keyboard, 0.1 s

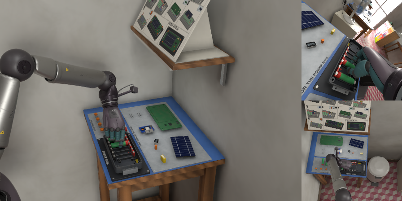R -114 738 1063, 1 100 -4, 31 -4 -95, 7, tips 15 31 124, 15 62 125, 7 45 63, -10 43 56, -22 41 51. Base. Camera 771, 0 47 89, 100 0 0

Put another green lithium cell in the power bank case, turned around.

> z5 thumb 0 -2 0
